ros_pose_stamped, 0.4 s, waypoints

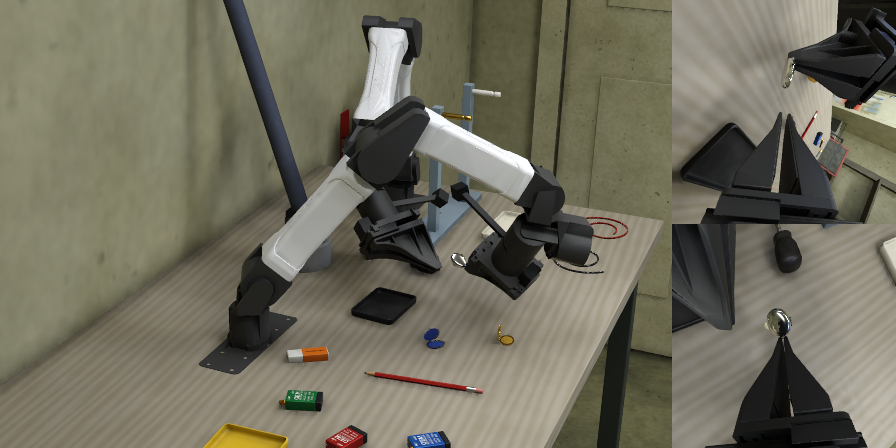R 320 -21 912, -44 46 -77, 33 88 33, 3. L 269 -53 921, 68 -38 -62, 47 -42 77, 6. Camera 832 -1630 1686, -39 84 -39, 90 43 0
right_pose: {position: {x: 0.3199, y: -0.0208, z: 0.9121}, orientation: {x: -0.117, y: -0.934, z: -0.211, w: 0.262}}
right_gripper: {position: 0.0027}
left_pose: {position: {x: 0.2694, y: -0.0527, z: 0.9209}, orientation: {x: 0.807, y: 0.402, z: 0.246, w: 0.357}}
left_gripper: {position: 0.0058}

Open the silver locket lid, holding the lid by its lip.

right_pose: {position: {x: 0.3223, y: -0.0195, z: 0.9220}, orientation: {x: -0.115, y: -0.935, z: -0.215, w: 0.256}}
right_gripper: {position: 0.0000}
left_pose: {position: {x: 0.2796, y: -0.0393, z: 0.9177}, orientation: {x: 0.797, y: 0.402, z: 0.278, w: 0.356}}
left_gripper: {position: 0.0062}
